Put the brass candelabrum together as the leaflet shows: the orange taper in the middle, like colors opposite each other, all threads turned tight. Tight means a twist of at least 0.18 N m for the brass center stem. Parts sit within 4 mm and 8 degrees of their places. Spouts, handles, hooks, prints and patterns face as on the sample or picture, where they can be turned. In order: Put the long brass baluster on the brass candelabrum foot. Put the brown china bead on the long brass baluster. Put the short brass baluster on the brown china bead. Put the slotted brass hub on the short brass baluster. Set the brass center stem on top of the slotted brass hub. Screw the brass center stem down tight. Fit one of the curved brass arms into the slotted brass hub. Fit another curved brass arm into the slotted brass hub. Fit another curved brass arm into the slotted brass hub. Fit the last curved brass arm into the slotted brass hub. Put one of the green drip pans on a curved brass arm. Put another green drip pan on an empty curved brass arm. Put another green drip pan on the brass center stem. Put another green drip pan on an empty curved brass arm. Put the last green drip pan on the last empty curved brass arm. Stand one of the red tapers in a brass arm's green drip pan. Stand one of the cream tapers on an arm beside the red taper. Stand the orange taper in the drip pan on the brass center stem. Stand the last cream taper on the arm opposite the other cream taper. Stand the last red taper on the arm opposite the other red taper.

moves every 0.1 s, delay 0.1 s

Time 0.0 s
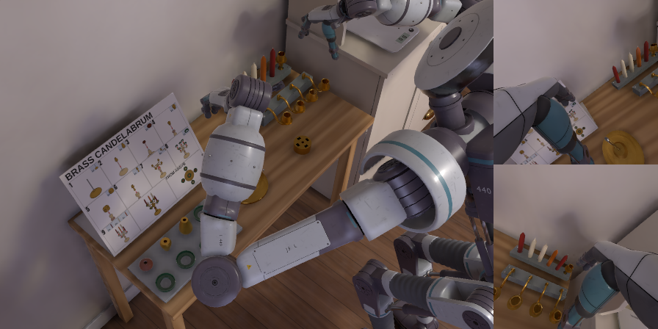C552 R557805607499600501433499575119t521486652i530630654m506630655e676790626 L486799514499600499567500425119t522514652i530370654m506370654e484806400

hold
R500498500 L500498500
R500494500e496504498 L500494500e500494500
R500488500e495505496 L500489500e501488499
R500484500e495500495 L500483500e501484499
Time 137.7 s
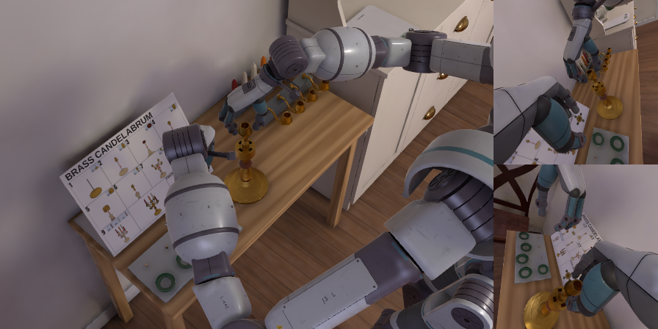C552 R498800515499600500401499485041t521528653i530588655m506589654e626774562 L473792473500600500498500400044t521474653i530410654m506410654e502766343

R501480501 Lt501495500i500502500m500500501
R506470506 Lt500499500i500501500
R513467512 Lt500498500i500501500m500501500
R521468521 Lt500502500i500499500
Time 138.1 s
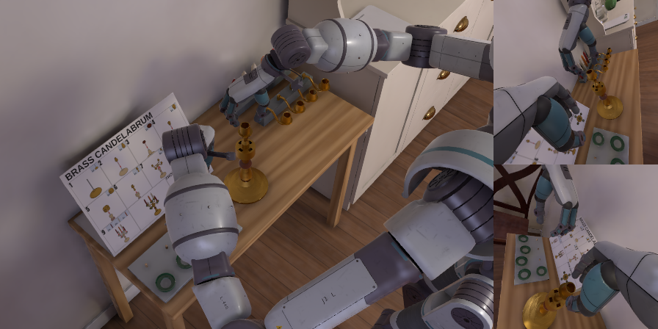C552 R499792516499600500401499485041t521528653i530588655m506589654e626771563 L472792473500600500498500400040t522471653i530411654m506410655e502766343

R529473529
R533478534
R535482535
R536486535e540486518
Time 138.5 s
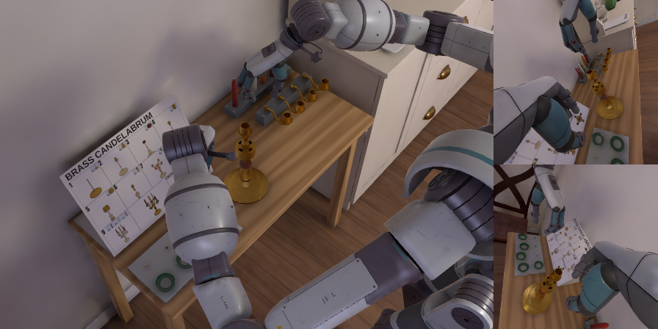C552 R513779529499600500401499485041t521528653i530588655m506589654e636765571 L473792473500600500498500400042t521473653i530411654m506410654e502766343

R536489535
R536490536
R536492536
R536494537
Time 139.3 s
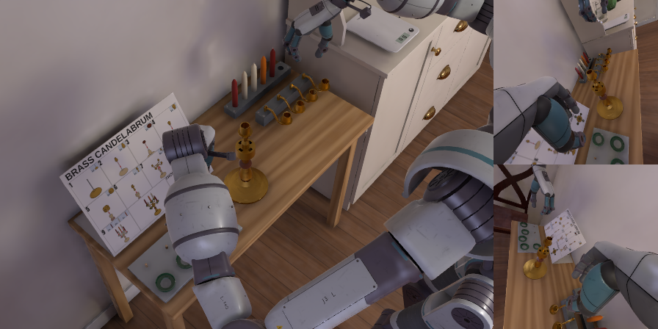C552 R545771560499600500401499485041t521528653i530588655m506589654e674755580 L473792473500600500498500400042t521473653i530411654m506410654e502766343

R537497537
R537497537e540481499
R536496537500500499500
R536496536
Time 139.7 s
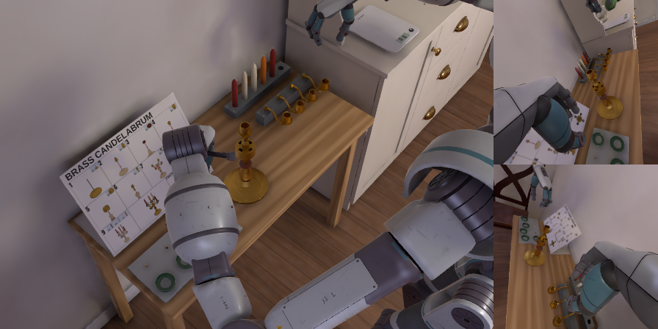C552 R559770574499600500401499485041t521528653i530588655m506589654e693749580 L473793473500600500498500400042t521473653i530411654m506410654e502766343

R536497536
R535496536
R533496533
R526497526
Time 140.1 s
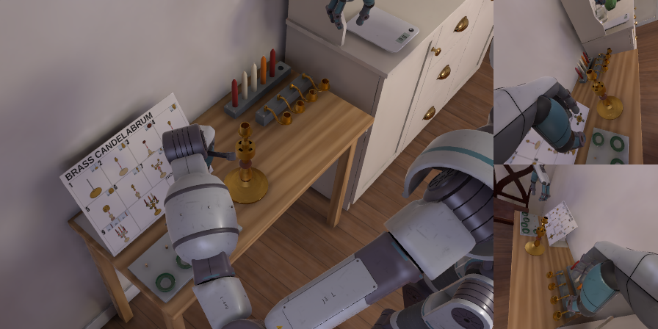C552 R577768592499600500401499485041t521528653i530588655m506589654e708741578 L473792473500600500498500400042t521473653i530411654m506410654e502766343

R517498517 L500499501
R508499509 L502493504
L506486511500498500500
R500500500 L515485524500493500500
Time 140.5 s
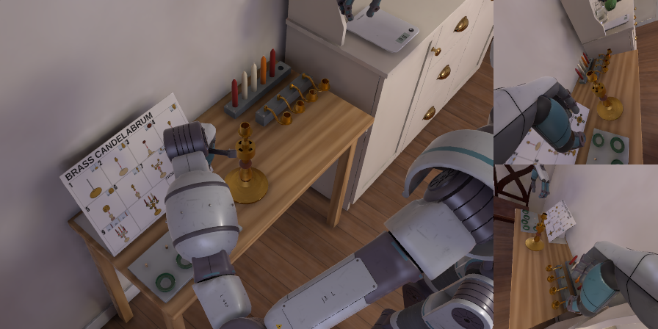C552 R584767598500600500401500485041t521528653i530588655m506589654e715737576 L473790474500600500499500400042t521473653i530411654m506410654e502766344

L523489537500488500500
L527495544500485499500
L528499545501483499500
L528504545501482500500
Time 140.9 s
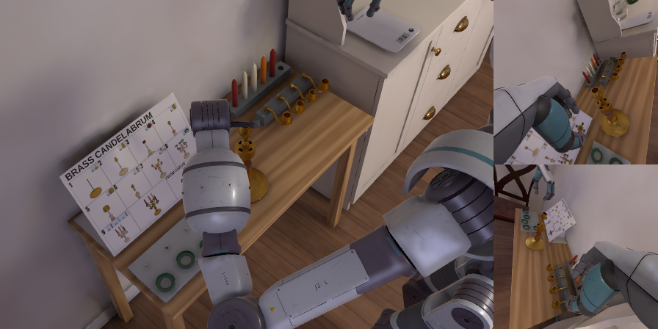C552 R584767598500600500401500485041t521528653i530588655m506589654e714737576 L483786490501600500518500402042t521473653i530410654m506410654e499771356

L528507544501482500500
L529508544501481500500
L529510544501480501500
L528512545501480501500
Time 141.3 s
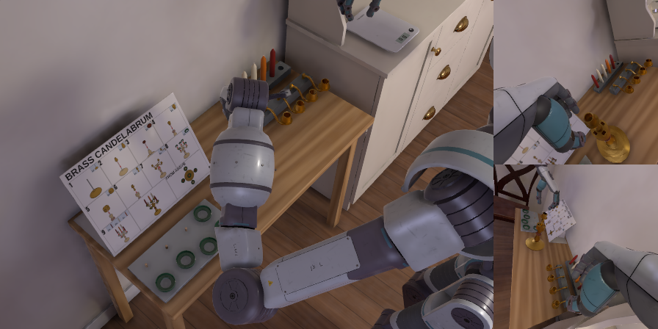C552 R584767598500600500401500485041t521528653i530588655m506589654e714737576 L496789509501600502545501411042t521473653i530410654m506410654e501780377

L528515544500480500500
L527517543500480500500
L527518543501480501500
L527520543500480501500
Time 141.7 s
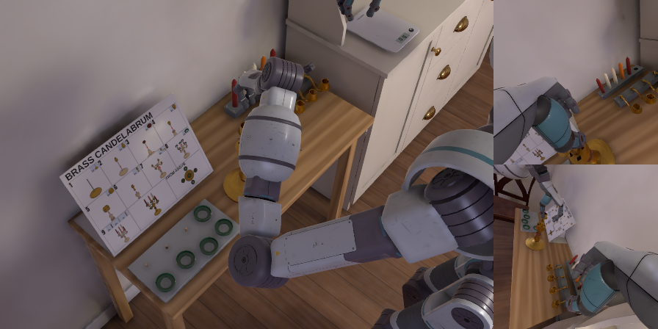C552 R584767598500600500401500485041t521528653i530588655m506589654e714737576 L508795529501600503570501428042t521473653i530410654m506410654e508790402

L527522542500480501500
L526525541500480501500
L525528540500480501500
L524530539500481501500e534507545
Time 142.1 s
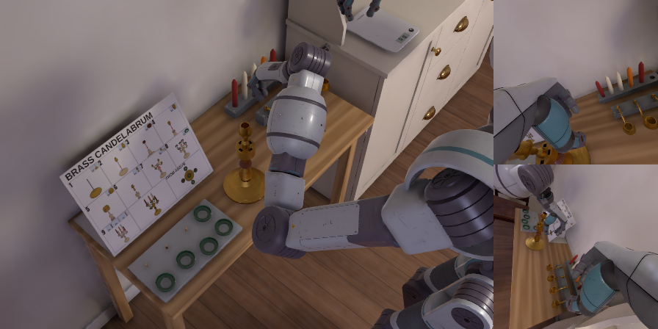C552 R584767598500600500401500485041t521528653i530588655m506589654e714737576 L518803545499600504586502449042t521473653i530410654m506410654e522796425

L523532537500482501500e534505541
L521536535500483501500e536504538
L520540532500483501500e536504534
L516543527500485501500e525499528
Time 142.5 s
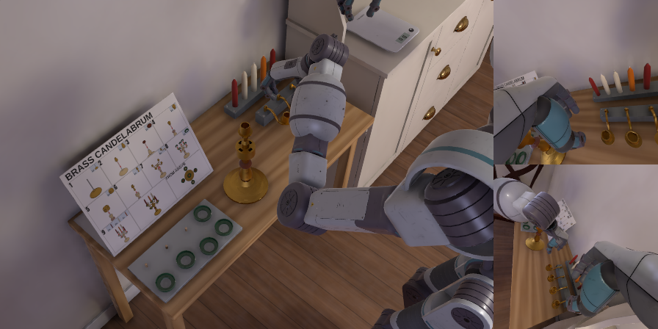C552 R584767598500600500401500485041t521528653i530588655m506589654e714737576 L529819563497600504598503478042t521473653i530410654m506410654e537799444

L512545521500488501500e509492521
L505537512500493501500e497490511
L501526504e497496502
L499514500501500499500e499501497
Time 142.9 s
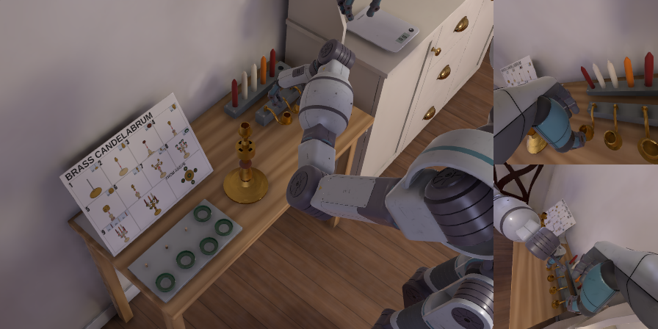C552 R584767598500600500401500485041t521528653i530588655m506589654e715737576 L533835571495600503600505493042t521473653i530410654m506410654e543796454

hold
hold
hold
L500501500
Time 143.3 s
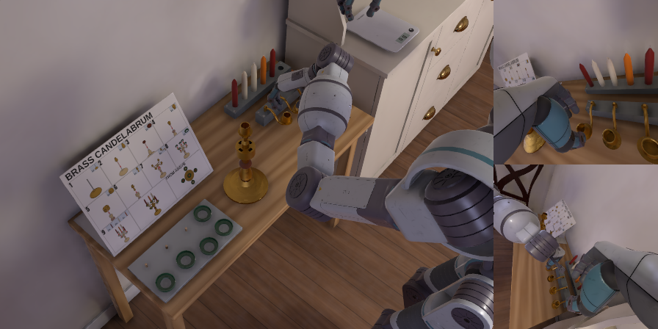C552 R584767598500600500401500485041t521528653i530588655m506589654e715737576 L533837571496600504600504493042t521473653i530410654m506410654e543796453

hold
L499504499
L498511498499500501500
L497518498499500502500
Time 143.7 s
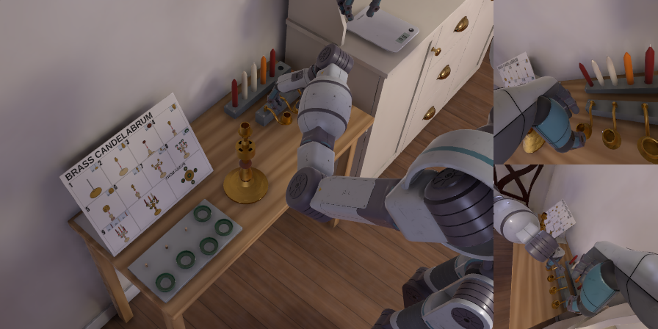C552 R584767598500600500401500485041t521528653i530588655m506589654e715737576 L533839571496600504600504493042t521473653i530410654m506410654e543797453

L498522499
L499522500e501502498
L499517500e497498500
L499510500e497497500
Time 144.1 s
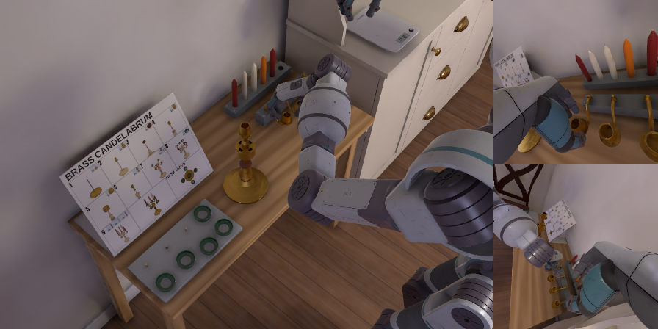C552 R584767598500600500401500485041t521528653i530588655m506589654e715737576 L532848570494600503600506493042t521473653i530410654m506410654e544798452

Le499499500
hold
L500500500
hold
Lt500497500i500503500m500503500
Lt500496500i500504500m500504500
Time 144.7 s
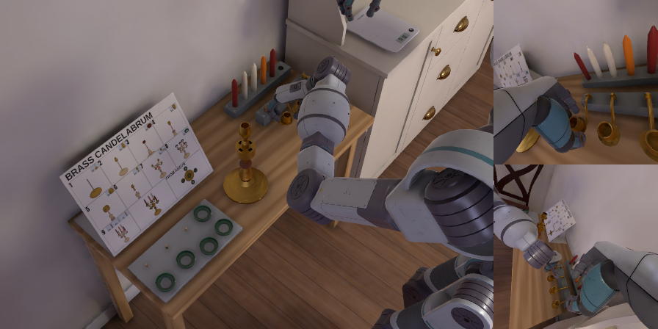C552 R584767598500600500401500485041t521528653i530588655m506589654e715737576 L532850570494600503600506493042t521473653i530410654m506410654e543797452

Lt500496500i500504500m500504500
Lt500496500i500504500m500504500
Lt500497500i500504500m500504500
Lt500497500i500504500m500504500
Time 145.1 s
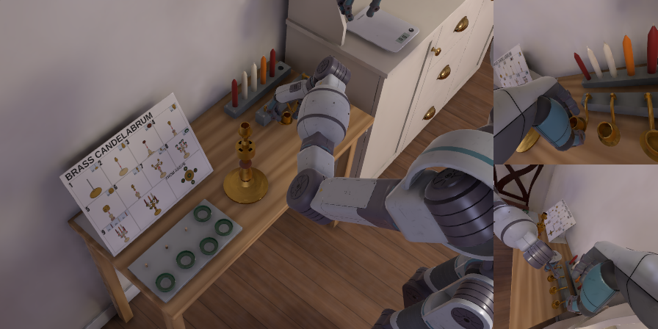C552 R584767598500600500401500485041t521528653i530588655m506589654e715737576 L532850570494600503600506493033t522469653i530415654m506415654e543797452

Lt500496500i500504500m500504500
Li500504500m500504500
Lt500496500i500504500m500504500
Lt500496500i500504500m500504500
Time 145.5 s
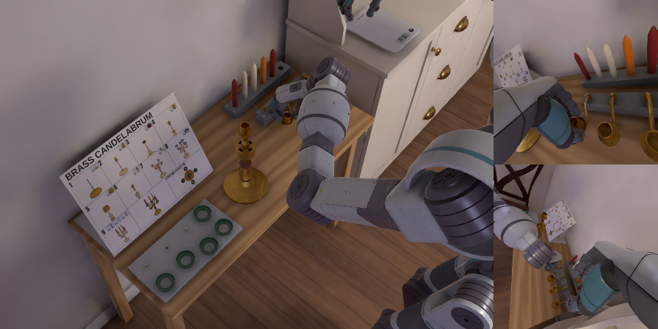C552 R584767598500600500401500485041t521528653i530588655m506589654e715737576 L532850570494600503600506493024t522465653i530420654m506420654e543797452

Lt500501500i500505500m500499500
Lt500492498i500505499m500502499
Lt501482495i500510497m500505498
Lt501480494i500510496m500506498
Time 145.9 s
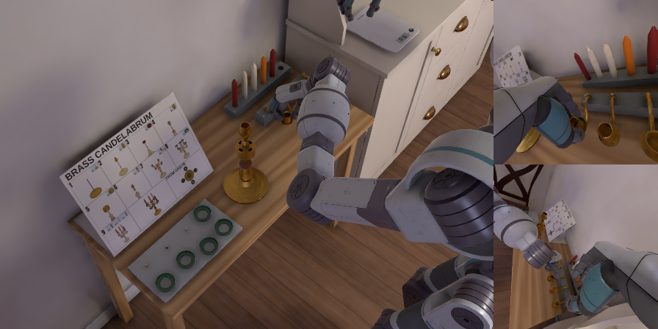C552 R584767598500600500401500485041t521528653i530588655m506589654e715737576 L531850570494600503600506493022t522464653i530423655m506421654e543797452

Lt501483495
Lt502483495i500511496m500507498
hold
hold
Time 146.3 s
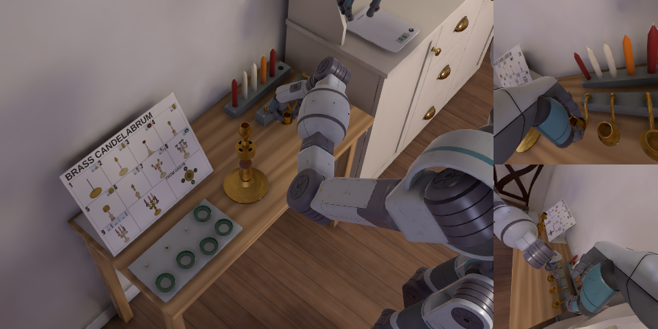C552 R584767598500600500401500485041t521528653i530588655m506589654e715737576 L532850570494600503600506493019t522462653i530423654m505422654e543797452

L497495501498500497500e495494504
L495489503497500494500e489488508
L496483503498500495500t502481494i499512496m501508497e486485507
L499482500t502478493i499514495e489488504
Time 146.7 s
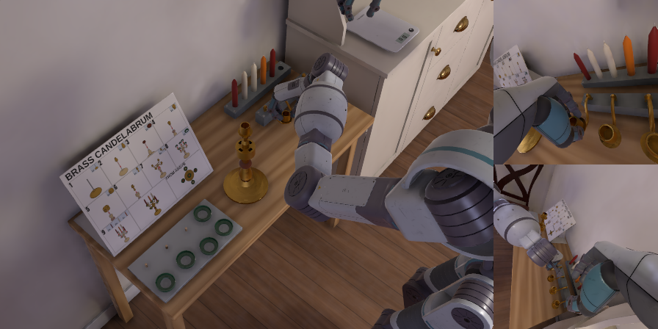C552 R584767598500600500401500485041t521528653i530588655m506589654e715737576 L531847571498600501600502493018t522461653i531424654m505422655e541795454

L500480499t503476492i499515495m501510496e492492503
L498479499499501500500
L488474497499504500500
L477468495500508500500
